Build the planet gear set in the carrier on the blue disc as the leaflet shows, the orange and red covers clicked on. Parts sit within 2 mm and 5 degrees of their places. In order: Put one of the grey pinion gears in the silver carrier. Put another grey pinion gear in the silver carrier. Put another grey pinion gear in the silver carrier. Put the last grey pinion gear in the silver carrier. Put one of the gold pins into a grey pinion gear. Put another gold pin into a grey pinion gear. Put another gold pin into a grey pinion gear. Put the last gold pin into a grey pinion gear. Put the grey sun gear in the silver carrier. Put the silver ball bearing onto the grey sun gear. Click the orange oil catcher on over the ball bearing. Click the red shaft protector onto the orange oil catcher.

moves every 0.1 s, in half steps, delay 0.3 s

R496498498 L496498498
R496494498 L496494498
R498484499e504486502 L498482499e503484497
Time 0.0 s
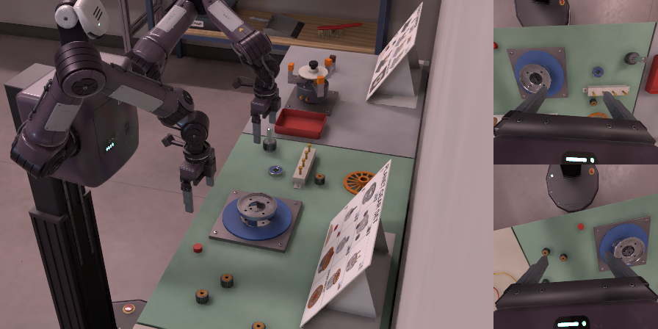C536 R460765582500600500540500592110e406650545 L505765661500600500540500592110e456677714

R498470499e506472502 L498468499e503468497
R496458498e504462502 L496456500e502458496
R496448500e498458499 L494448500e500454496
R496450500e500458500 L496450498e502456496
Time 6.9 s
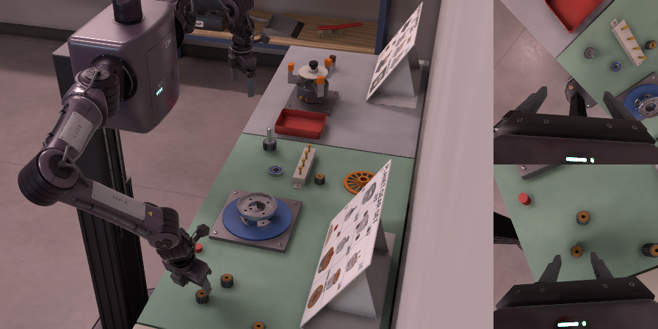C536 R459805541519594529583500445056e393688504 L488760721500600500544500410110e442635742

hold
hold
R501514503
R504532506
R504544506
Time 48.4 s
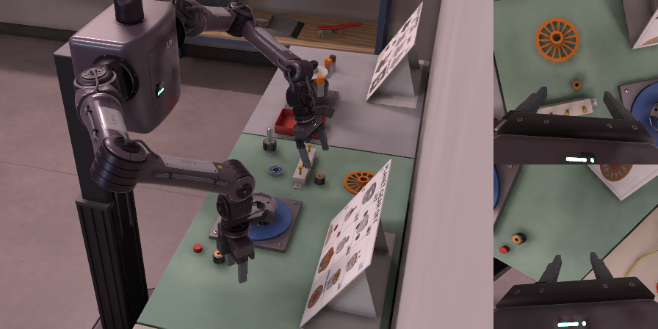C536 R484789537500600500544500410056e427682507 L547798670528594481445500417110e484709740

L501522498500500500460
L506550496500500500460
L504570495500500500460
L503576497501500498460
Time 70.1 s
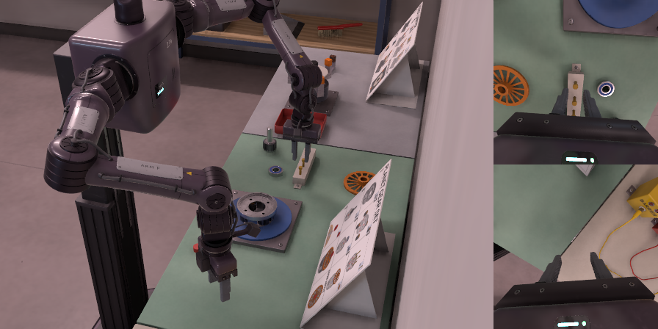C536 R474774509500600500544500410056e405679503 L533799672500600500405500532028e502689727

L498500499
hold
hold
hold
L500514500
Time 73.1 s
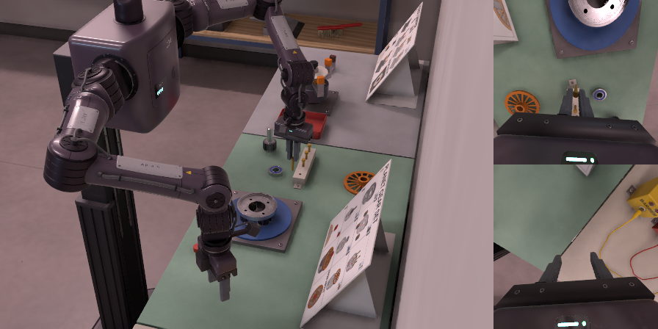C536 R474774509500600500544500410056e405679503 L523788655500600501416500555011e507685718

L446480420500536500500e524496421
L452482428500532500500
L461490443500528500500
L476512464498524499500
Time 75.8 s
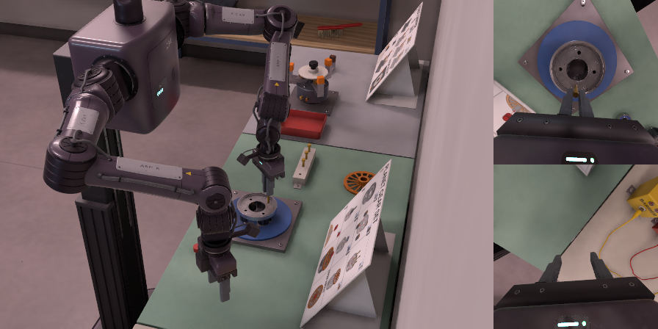C536 R474774508500600500544500410056e405679503 L506797626500600500453500588011e515691690

L499522502
hold
hold
L501500503
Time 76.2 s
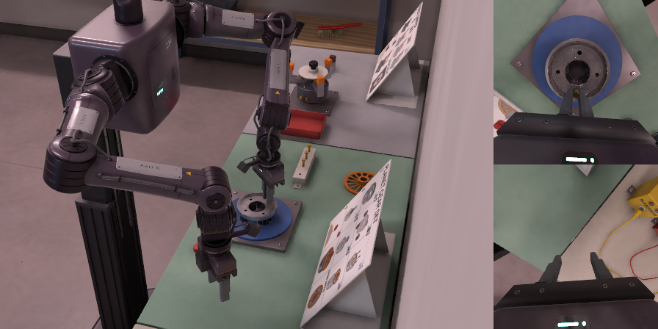C536 R474774508500600500544500410056e405679503 L506804626500600500453500588011e514695688

hold
L501500503500500500510
L501500503500500500507
L501498503
L501498503499500497500
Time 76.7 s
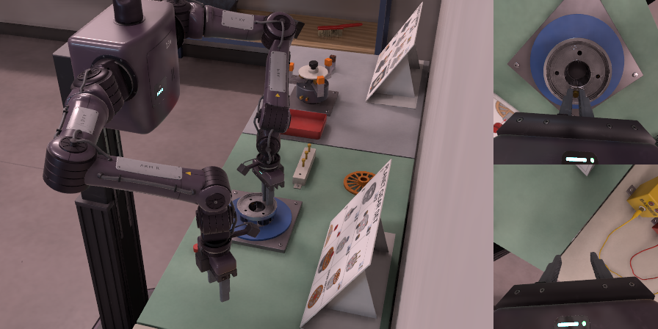C536 R474774508500600500544500410056e405679503 L506805626499600500453500588011e514695688

hold
hold
hold
hold
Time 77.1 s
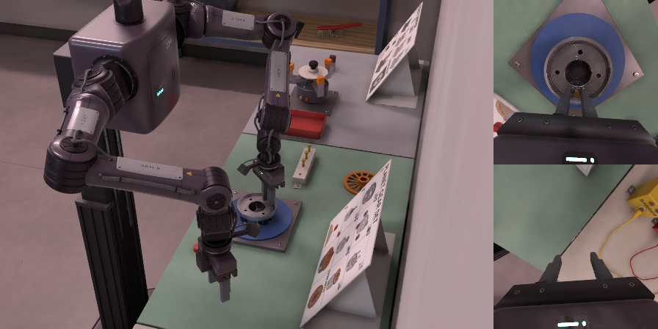C536 R474774508500600500544500410056e405679503 L506805626500600500453500588018e514695688

hold
L497480503
L498458504500498500510
L500444504500492500500
L501444509500488500500
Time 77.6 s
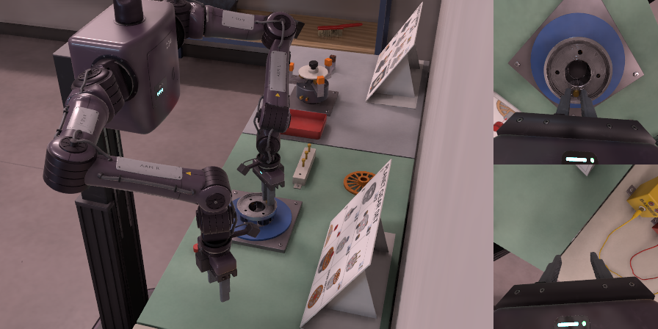C536 R474774508500600500544500410056e405679503 L506804626500600500453500588018e514694689

L511462526500484500500
L522484546500480500500
L533500567500474500500
L541506584500470500500
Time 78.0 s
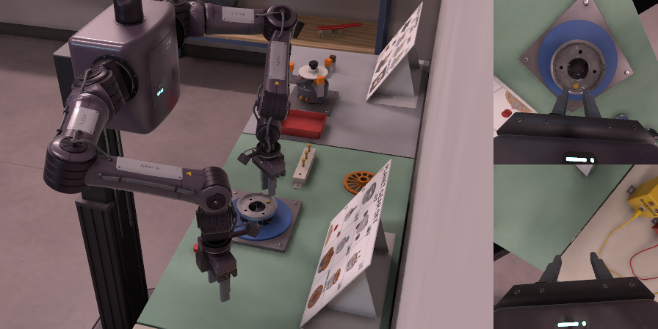C536 R474774508500600500544500410056e405679503 L507793627501600500447501585028e514689694

L546508592499468502500
L546506592500468500500
L547506591500468500500e474490565
L547508591500468500500
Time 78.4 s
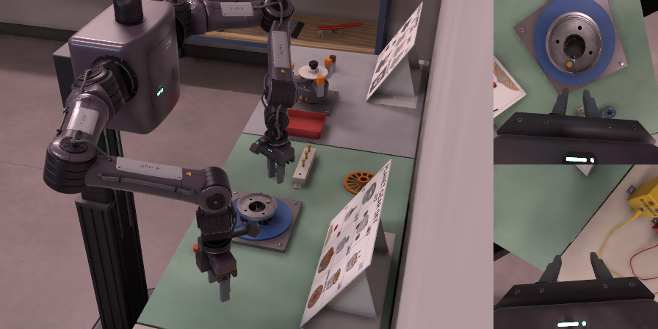C536 R474774509500600500544500410056e405679503 L515793643500600500431500572028e511688710

L547508591500468500500
L545508592500468500500
L542506586500470500500
L537508578501474498500
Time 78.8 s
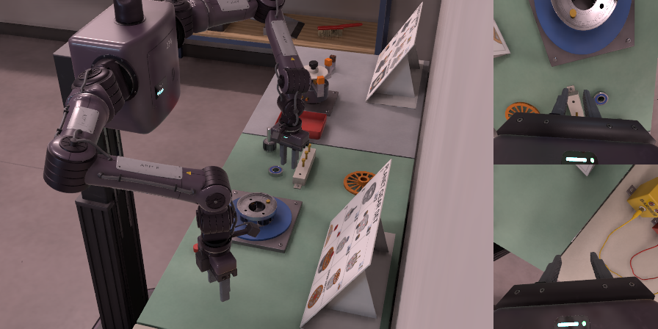C536 R474774509500600500544500410056e405679503 L526795663500600500415500553028e504687724

L527516556501484498500
L516520535500492500500
L507514516
L500504504
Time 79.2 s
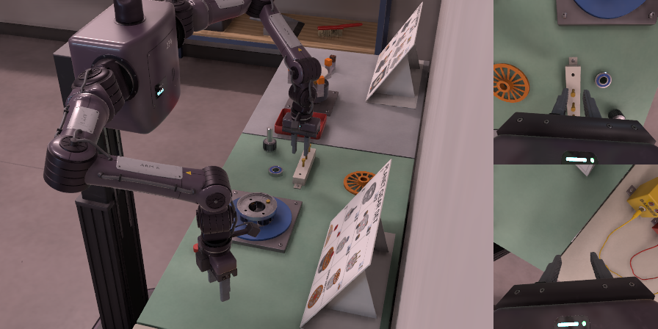C536 R474774509500600500544500410056e405679503 L535797680500600500406500534028e499687732

hold
hold
hold
hold
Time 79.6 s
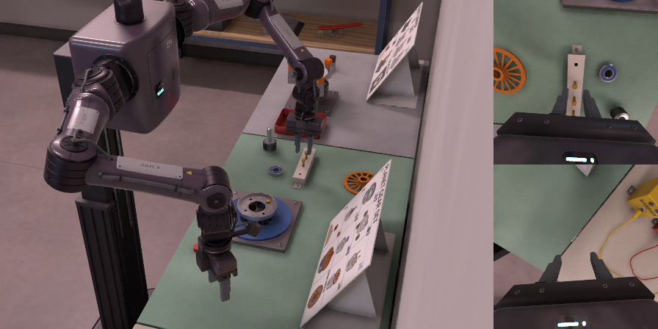C536 R474774509500600500544500410056e405679503 L537800683500600500405500532028e498688732

L498498499
hold
L496500498
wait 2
L499498502
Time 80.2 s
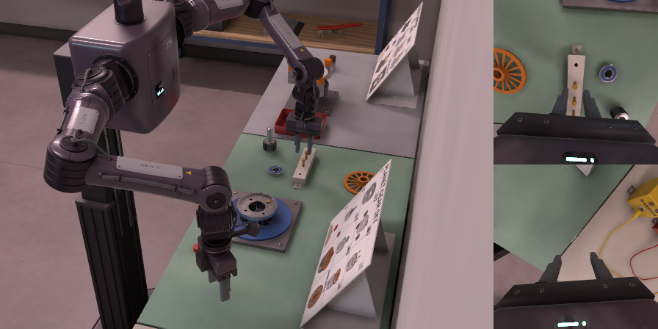C536 R474774509500600500544500410056e405679503 L537799683500600500405500532028e498688732

L500508500
L501524498
L501532498
L501530498
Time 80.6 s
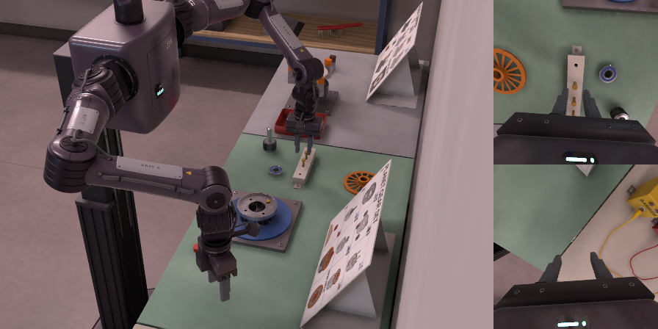C536 R474774509500600500544500410056e405679503 L537800683500600500405500532028e499688731

L498522499
hold
hold
L499498502500500500479
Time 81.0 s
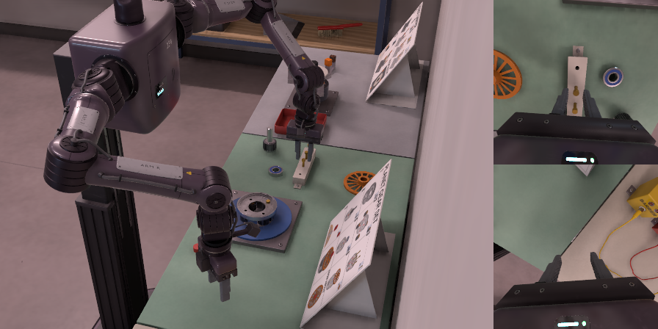C536 R474774509500600500544500410056e405679503 L537807682500600500405500532028e500691729

L499498502
hold
hold
hold
